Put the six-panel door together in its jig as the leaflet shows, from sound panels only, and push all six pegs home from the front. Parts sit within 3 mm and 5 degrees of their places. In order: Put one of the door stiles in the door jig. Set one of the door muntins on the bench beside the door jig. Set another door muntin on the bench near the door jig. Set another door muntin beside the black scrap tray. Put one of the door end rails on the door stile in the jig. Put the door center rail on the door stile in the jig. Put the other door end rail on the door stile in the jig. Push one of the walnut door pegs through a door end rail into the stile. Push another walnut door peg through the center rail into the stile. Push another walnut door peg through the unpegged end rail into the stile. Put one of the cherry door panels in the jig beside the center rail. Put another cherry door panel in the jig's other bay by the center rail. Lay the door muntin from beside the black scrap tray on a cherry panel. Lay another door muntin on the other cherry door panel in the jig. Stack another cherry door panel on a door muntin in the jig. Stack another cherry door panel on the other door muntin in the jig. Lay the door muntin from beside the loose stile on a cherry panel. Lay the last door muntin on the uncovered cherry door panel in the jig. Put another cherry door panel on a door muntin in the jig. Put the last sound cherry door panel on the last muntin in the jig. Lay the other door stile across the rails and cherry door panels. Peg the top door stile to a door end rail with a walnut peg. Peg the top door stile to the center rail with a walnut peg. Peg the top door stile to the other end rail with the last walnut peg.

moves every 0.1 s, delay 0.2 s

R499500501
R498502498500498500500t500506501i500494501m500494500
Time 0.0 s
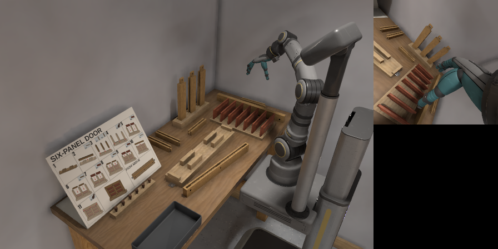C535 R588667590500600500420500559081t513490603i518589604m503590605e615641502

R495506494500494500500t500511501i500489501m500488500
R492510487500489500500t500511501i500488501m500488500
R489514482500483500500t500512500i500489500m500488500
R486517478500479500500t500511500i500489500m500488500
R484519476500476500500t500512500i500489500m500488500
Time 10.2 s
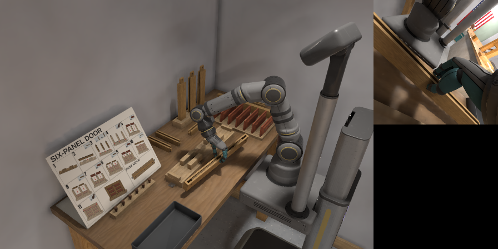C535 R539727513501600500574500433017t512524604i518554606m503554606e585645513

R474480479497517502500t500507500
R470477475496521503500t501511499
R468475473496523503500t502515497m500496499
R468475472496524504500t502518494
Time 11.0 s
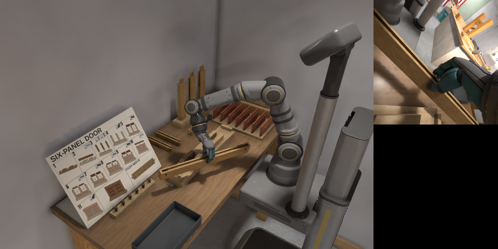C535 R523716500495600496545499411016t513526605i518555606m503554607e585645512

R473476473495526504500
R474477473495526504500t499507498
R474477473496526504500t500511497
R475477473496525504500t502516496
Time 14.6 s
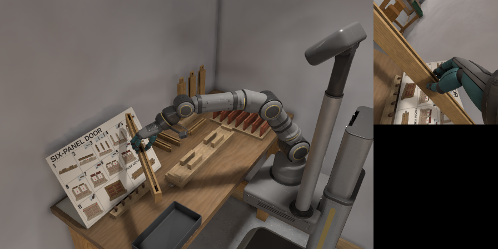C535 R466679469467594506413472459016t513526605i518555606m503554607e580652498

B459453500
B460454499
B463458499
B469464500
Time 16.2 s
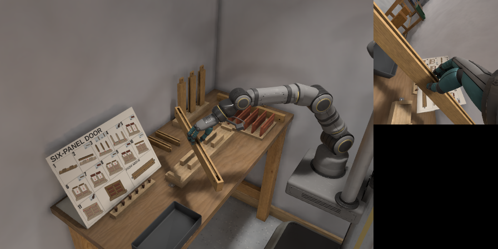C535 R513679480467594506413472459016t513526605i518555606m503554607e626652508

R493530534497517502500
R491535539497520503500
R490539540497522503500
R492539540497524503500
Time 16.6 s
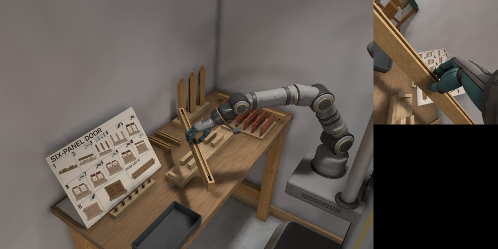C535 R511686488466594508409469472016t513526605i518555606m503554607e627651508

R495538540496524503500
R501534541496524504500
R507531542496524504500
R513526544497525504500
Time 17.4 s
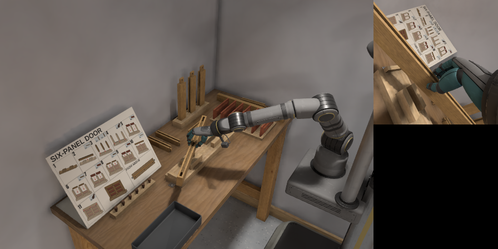C535 R512708513466592518410463522016t513526605i518555606m503554607e628654496

R522516551497523503500t499508497
R520515548497521503500t501513496
R518514541498518502500t502517496m500496499
R513512530499512502500
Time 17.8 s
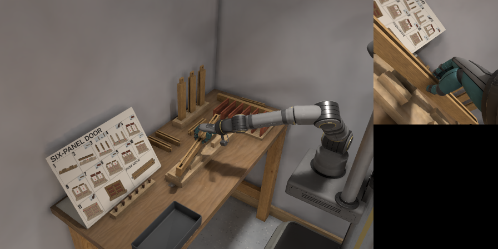C535 R519713529468592523420461545017t511522605i518551606m503552606e629657489

R509511520499508501500
R505508511t500503500
Rt500505500
Rt500507499
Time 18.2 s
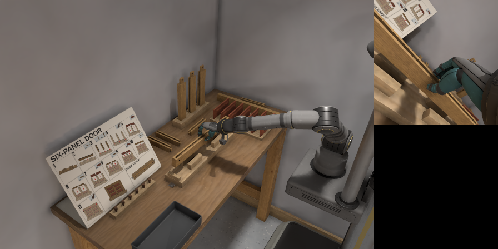C535 R523718538469592526427460556016t512525605i518554606m503554607e627661486

Rt501512498
Rt502516496
Rt503520494
hold
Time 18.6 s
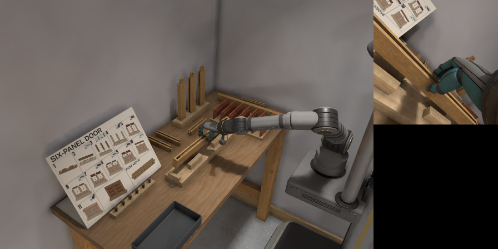C535 R523718539470592526428460557017t511522606i518552606m503552607e627661485

R500501500501499499500
R500503500502499498500
R500505501503499498500t499501499
R500506501t499502499
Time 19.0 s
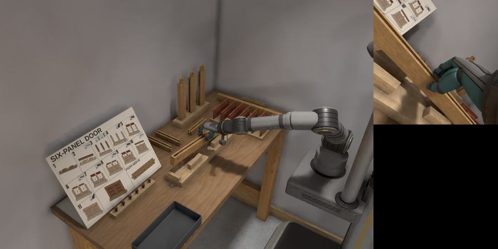C535 R523719539470592526428460557016t513526605i518555606m503554607e627661485

R500504501501499499500t499503499
Rt500508498
Rt501513497
Rt502517496
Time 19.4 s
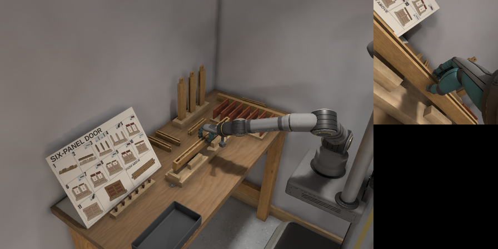C535 R523721539471592528427460555018t512522605i518552606m503552606e626663484

hold
hold
R501502500501499501500
R502504500503498502500t499503499
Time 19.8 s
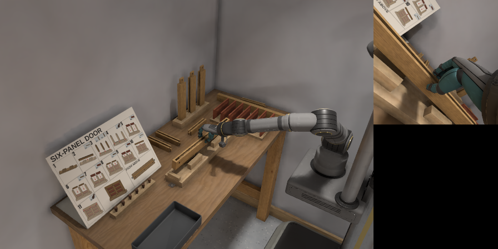C535 R523721539472592528426461555016t512524605i518553606m503553607e626663485

R502506500t499504499
R501505501t500506498
R502504500t501511498
R503502500t502515496
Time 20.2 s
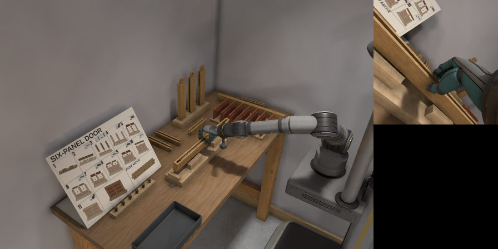C535 R523722539470591529426458553017t512522605i518552606m503552607e626664483

R502501500497500497500t502519495
R499500502495500493500
R497500504493500490500
R496500505493500490500
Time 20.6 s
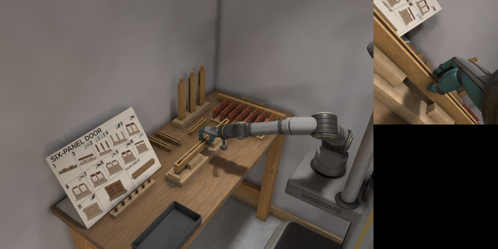C535 R524723538471591529425460553016t512524605i518553606m503553607e626665482

R497500504494500491500
R497501504496500493500
R498501502
R498502500
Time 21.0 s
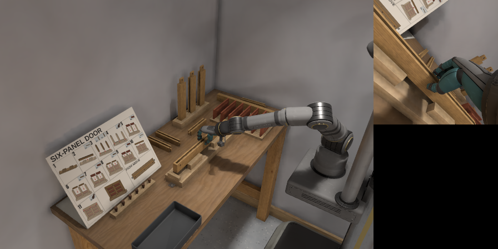C535 R523724539481596522422471555016t512526605i518554606m503554607e624660491

R498503499t499502499
R499505500499500500500t499503499
R500506501t500504499
R501505502t500509498
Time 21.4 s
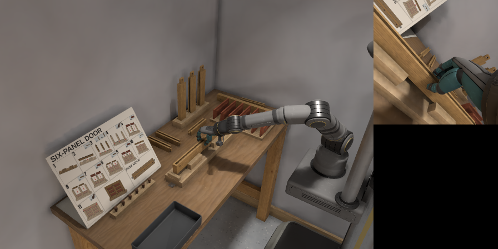C535 R522726539483596521421474556017t512524605i518554606m503554607e622660494

R501504502499500501500t501513497
Rt502516496
R501500501
hold
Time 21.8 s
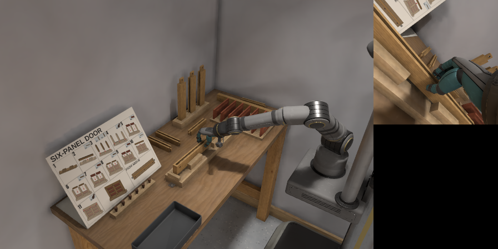C535 R522727539483596520421474556017t512523605i518552606m503552607e622660494

Rt500505499
Rt500507498
R500498501t501510497
R500494501t501513496
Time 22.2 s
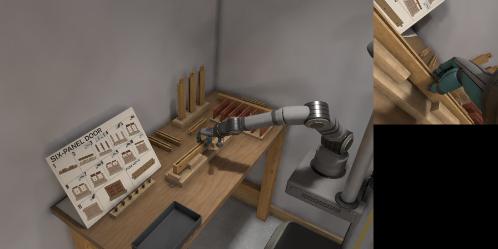C535 R522728539483596520421474556017t512523605i518553606m503553607e622660494

R501489501t502516496
R501484501t502519495
R501482501
R501483500502500502500
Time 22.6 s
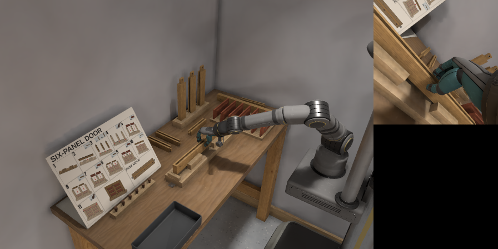C535 R522727539483596520421474556017t512524605i518553606m503553607e622660494

R502485500503500504500
R502489499505500506500
R503491499506500508500
R504493499507500509500
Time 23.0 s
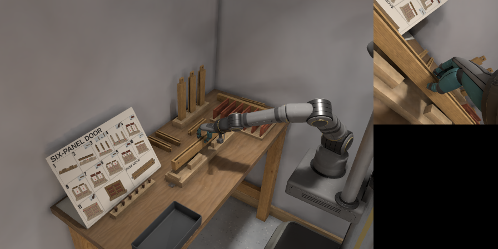C535 R522721539481596522422471556016t513526605i518555606m503555607e624658494

R504493499506500509500
R503494499504500507500
hold
R501497501501500502500
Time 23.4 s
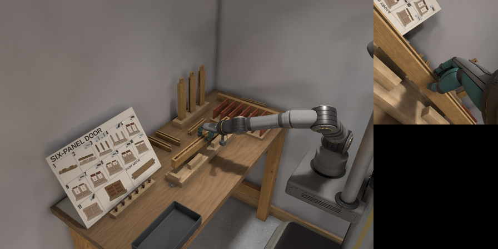C535 R523719539472592528425461553016t513526605i518555606m503555607e626661487

hold
hold
hold
R502502500502499501500
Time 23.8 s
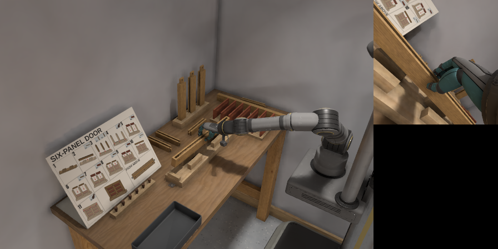C535 R523718539470591529426458553016t513526605i518555606m503555607e627662484

R503505499504498501500
R503507499505497501500
R503507500504498501500
hold
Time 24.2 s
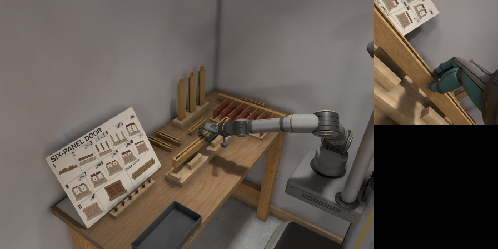C535 R523719539469590531426457551016t513526605i518555606m503555607e627663483

hold
hold
hold
hold
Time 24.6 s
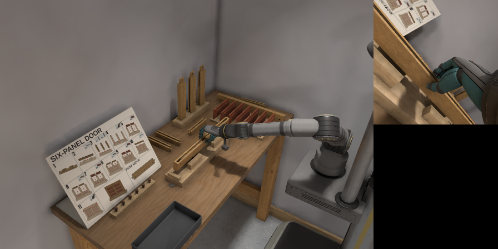C535 R524721538468589533425455548016t513526605i518555606m503555607e627665480

R500502501
R500504501501500500500
R500506501
R501505501
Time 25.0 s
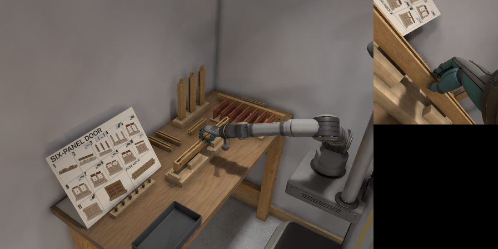C535 R524721538468589533425455548016t513526605i518555606m503555607e627666480

R502503500
R503502499
R502501500497500497500
R500501502495500493500
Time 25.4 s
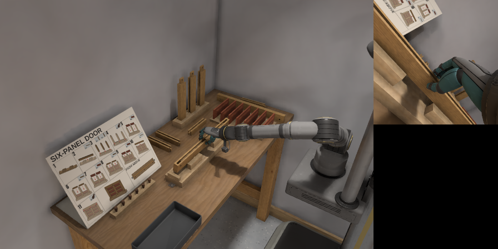C535 R524723538468588534425454548016t513526605i518555606m503555607e626667479

R497500504493500491500
R497500504493500490500
R497500504494500491500
R497501503496500492500
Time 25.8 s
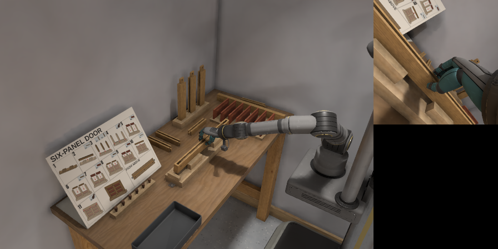C535 R524724539474592530422462550016t513527605i518556607m503555607e626664483

R498501501
R498501499
R498502499
R500504501499500500500
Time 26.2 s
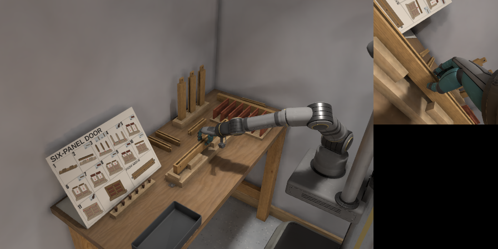C535 R523725539481595526420470552016t513527605i518556607m503555607e624660491

R501505502499500501500
R501505501
R501504501t498500499
Rt498499499
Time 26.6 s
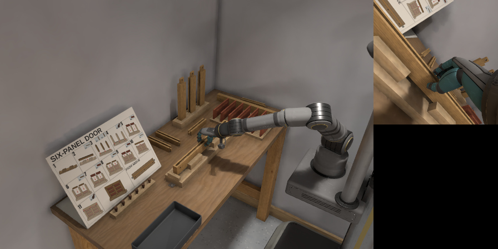C535 R523727539481595525420471552016t513527605i518556607m503555607e623660491

hold
Rt499504498
Rt499508498
Rt499511498
hold
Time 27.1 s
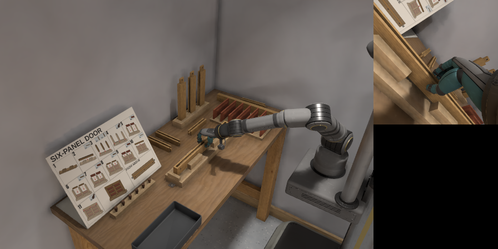C535 R523728539481595525420470552017t512523604i518553606m503553607e623661491

R501502501
R501504501t498505499
R501506501t499507499
R501506501t499510498
Rt499512497
Rt500514496
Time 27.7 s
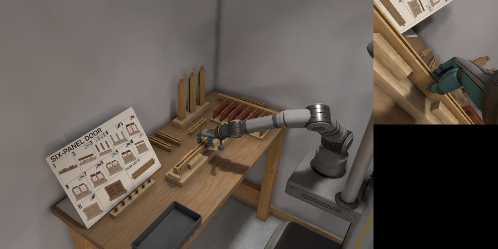C535 R523729539481595525420470552017t512523605i518554606m503553607e622662491

Rt500516496
hold
R501500501
hold
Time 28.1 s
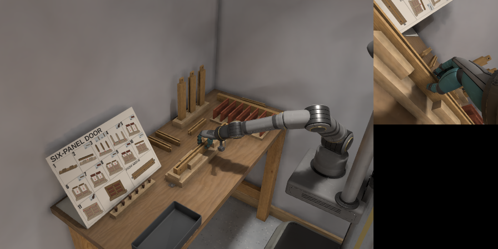C535 R523730539481595525420470552016t513525605i518554606m503554607e622662490

R501501501t498501499i500495498m500495498
R500500501t499500500i500498500m500498500
R500498501t500499500i500501500m500501500
R501490501
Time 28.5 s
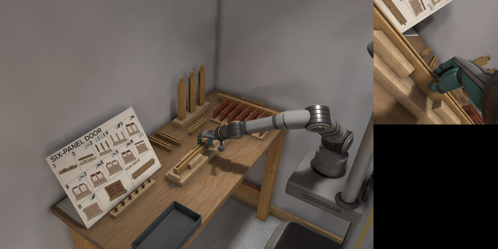C535 R523730539481595525420470552016t513526605i518555606m503555607e622662490

R501481501t500499500i500502500m500502500
R500476503t500498500i500502500m500502500
R500475507499500500500t500496499i500505499m500506499
R498477516498500499500t500491499i499507499m500508498
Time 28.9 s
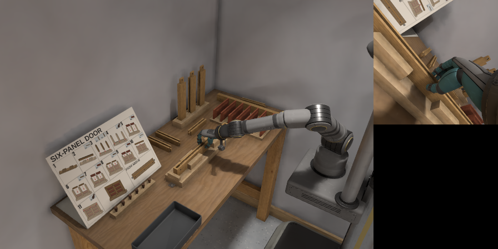C535 R523729539481595525420470552021t513523605i518557607m503556608e623661491

R497478528497500497500t500493499i499505499m501506498
R493481542495500496500t500496500m501502499
R489484553493499495500
R485493562492499495500i500499500
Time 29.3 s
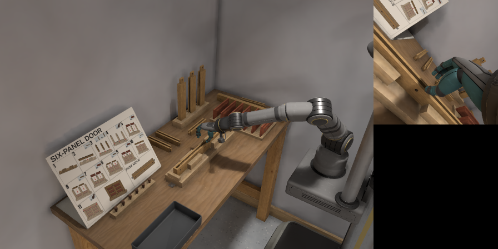C535 R523721543482596523420472552034t512516605i518563606m503563606e624657496

R484504568491499494500
R486515571491500493500
R490523572490500493500
R495527572490500493500
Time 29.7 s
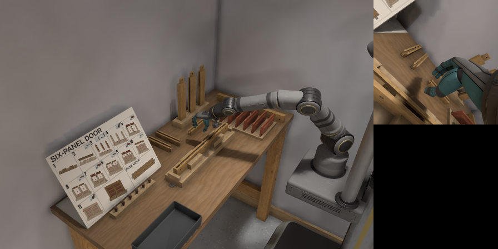C535 R519718560488598516418481554035t512516605i518563605m504563606e619657513

R499527571491500494500
R502525564492500495500
R504521554494500496500
R504517538495500498500
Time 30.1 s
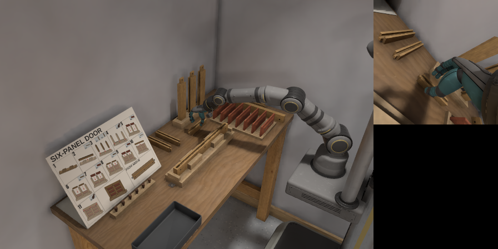C535 R517725578495600508417492555035t512516605i518562605m504563606e611667531

R503514524497500499500
R502509513
R501505506
hold
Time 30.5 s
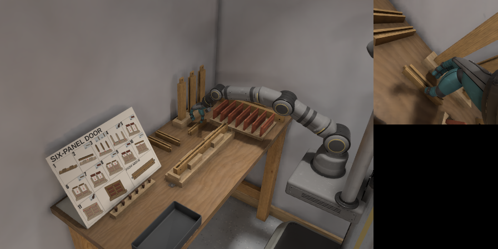C535 R518732595500600500417500555035t512516605i518562605m504563606e609677543

hold
hold
R501507500
R501515500
R501520500500499500500
